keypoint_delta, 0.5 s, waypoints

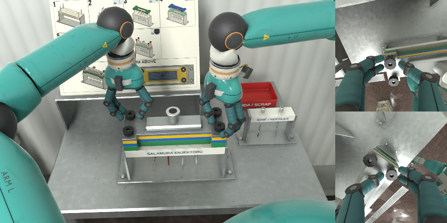R 95 502 512, -1 100 -1, 64 0 -77, 31, tips 0 -24 145, 12 24 147, -12 24 147. L -118 502 564, 0 100 0, 98 0 -20, 31, tips 0 25 145, 12 -23 146, -12 -23 147. Base. Camera 692, -3 66 75, 100 5 0

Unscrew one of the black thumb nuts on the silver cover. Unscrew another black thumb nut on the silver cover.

R501501500555500501447499497t500501500i500497500m500497500 L499500498459501466541501537t500498500i500502500m500502500 B500500500
